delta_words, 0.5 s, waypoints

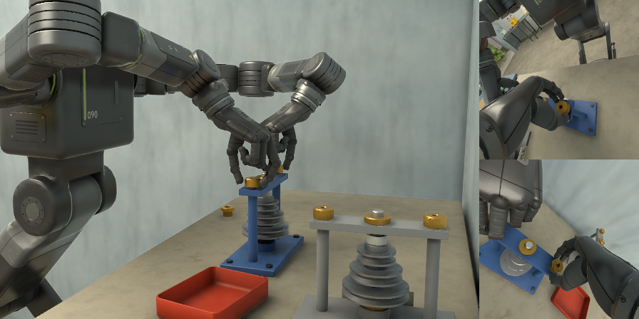R 22 189 986, -1 100 1, 96 1 -27, 33, tips 15 23 124, 24 71 125, 7 71 125, -10 40 66, -21 39 60. L 77 188 1131, 0 100 -1, 96 0 27, 31, tips 15 -24 125, 24 -70 125, 6 -70 125, -10 -40 66, -21 -39 60. Base. Camera 1168, 0 15 99, 100 1 0

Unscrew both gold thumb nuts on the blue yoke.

R right 1 away 1 tipnear 1 cw 28 close 25t503534488i498483496m499483494r500500498l500500498 L right 1 away 1 cw 27 close 24t503469489i498515496m500515495r500500497l500500498
